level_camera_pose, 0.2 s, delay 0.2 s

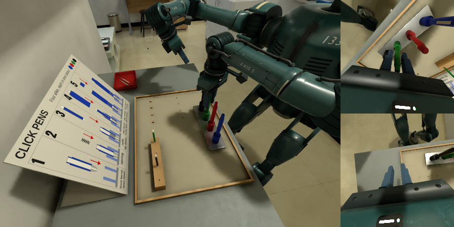R 53 323 644, 51 85 14, 26 0 -97, 20. L 130 391 437, 0 100 0, -71 0 -70, 24. Base. Camera 503, -2 72 70, 100 3 0
R513581411551585514526500403020 L533598359500600500429500430024 B500500500

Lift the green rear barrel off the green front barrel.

L533598359499600500422499437024
